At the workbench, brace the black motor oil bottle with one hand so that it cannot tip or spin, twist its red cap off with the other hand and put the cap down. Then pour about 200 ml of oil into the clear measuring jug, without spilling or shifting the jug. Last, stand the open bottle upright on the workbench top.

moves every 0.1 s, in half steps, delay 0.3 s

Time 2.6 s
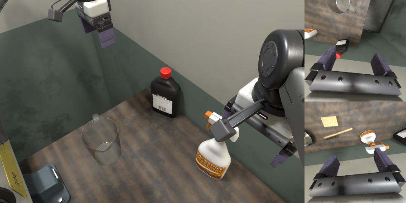C548 R543587303500600500436500577094e528555224 L457580385500600500436500577094e388547426

hold
L501504503496496500500
L505512504489492499500
L508528510479484497500
L515546516469474495500
L518560519462466496500
L519566520458464496497
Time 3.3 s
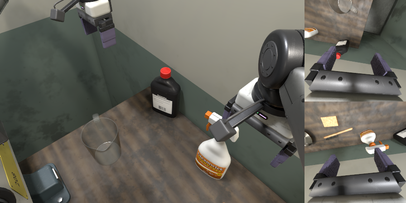C548 R543587303500600500436500577094e528555224 L457582385501600495433504575094e387548427

L520568523456462495500
L520568523455462492494
L521570521455462492500e463564514
L523572522457462493497
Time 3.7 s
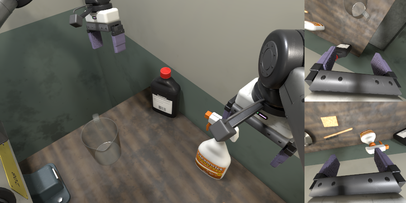C548 R543587303500600500436500577094e528555224 L461595389508594468418524552094e383560432

L523572522456462495500
L522572519456462495496
L522570519457462493500
L522570519457462493497
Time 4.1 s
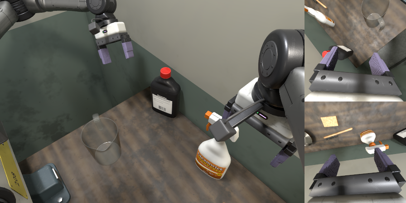C548 R543587303500600500436500577094e528555224 L466609394524579444410540517085e375574435

L522568519455462492500
L523566517457464493497
L524564515456464495500e487564490
L524560515456462495497e483576483
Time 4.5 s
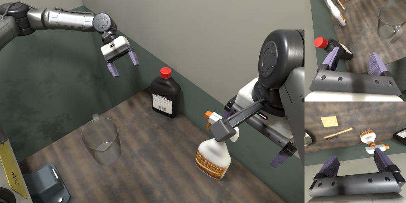C548 R543587303500600500436500577094e528555224 L471624398544558431412543479078e370589435

L524556515456462495500e479598473
L521554512457462493500e478614461
L523550508455462492500e480614453
L523546508454462494500e482612443
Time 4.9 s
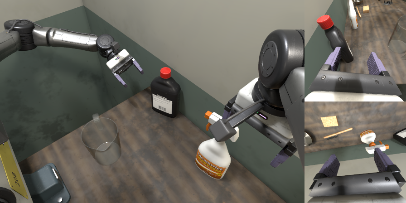C548 R543587303500600500436500577094e528555224 L476637402565533432424533444072e366604432

L521538507459464494500e487606439
L517532506465468495500e487594437
L514524502473476496500e495570449
L513520500486486498500e503546464
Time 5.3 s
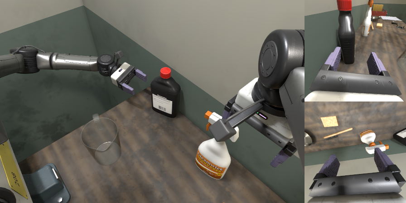C548 R543587303500600500436500577094e528555224 L480648404583510445444513418072e362627423

L510512498
L505504498498500499500
hold
L500500500500500500500
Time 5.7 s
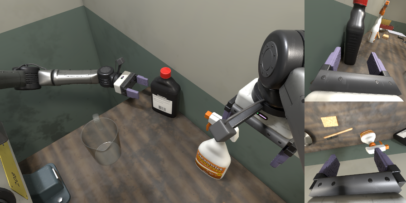C548 R543588303500600500436500577094e528555224 L483653404590500457457500410072e361642413

L500500500500500500496
L507502499
L523504498e522516486
L542504491
L557504482
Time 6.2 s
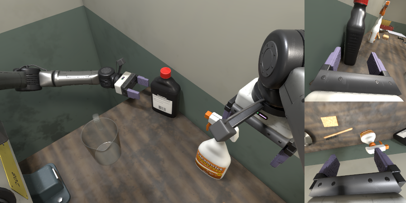C548 R543587303500600500436500577094e528555224 L484653404590500457457500410072e362643412

L558502479
L557500478
L549502479
L542500480
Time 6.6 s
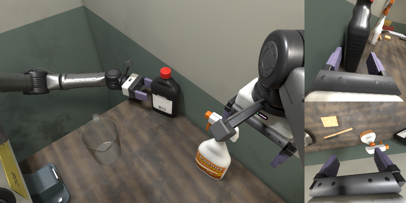C548 R543587303500600500436500577094e528555224 L493654401590500456456500410068e369646409

L531500486
L520500490
L511500494
hold
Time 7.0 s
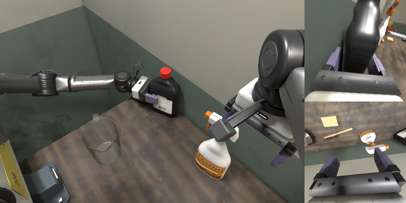C548 R543587303500600500436500577094e528555224 L503654397590500456456500410068e379647407

hold
L499500502500500500460
L500500500500500500460
L500500500500498500460
L500500500500500500460
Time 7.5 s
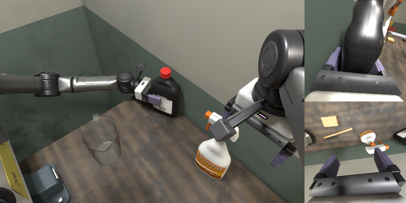C548 R543587303500600500436500577094e528555224 L505654396590500456456500410068e382647407

L499500502500500500460
L499500502500500500490
L497498501500500500490
L495488497500500500490
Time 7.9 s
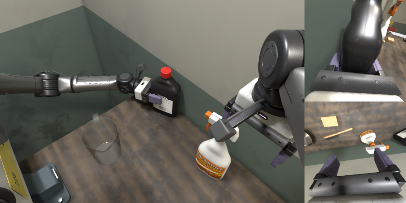C548 R543587303500600500436500577094e528555224 L505654396590500456456500410058e382647407

L490474493
L485456491
L482450487
L477456487
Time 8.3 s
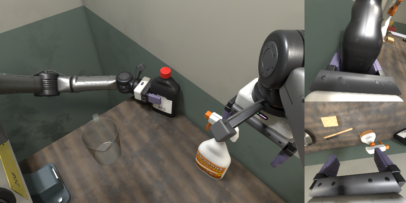C548 R543588303500600500436500577094e528555224 L504653395590501457457499410057e382647407

L479470488
L488482492
hold
hold
